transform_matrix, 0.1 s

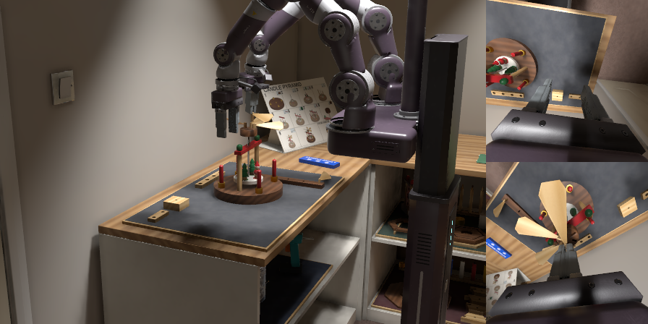R 464 -37 305, 15 -10 -98, 46 89 -2, 3. L 417 220 291, 0 0 -100, 6 100 0, 57. Base. Camera -410 1840 728, 42 -87 -28, -90 -43 0
right matrix: -0.874 0.461 0.152 0.464 0.451 0.887 -0.096 -0.037 -0.179 -0.016 -0.984 0.305; gripper: 0.003
left matrix: -0.998 0.060 0.004 0.417 0.059 0.998 -0.004 0.220 -0.005 -0.004 -1.000 0.291; gripper: 0.057
base: 0.000 0.000 0.000

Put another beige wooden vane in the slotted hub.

right matrix: -0.864 0.481 0.151 0.464 0.472 0.877 -0.091 -0.036 -0.176 -0.008 -0.984 0.289; gripper: 0.000
left matrix: -0.998 0.059 0.004 0.417 0.059 0.998 -0.004 0.220 -0.005 -0.004 -1.000 0.291
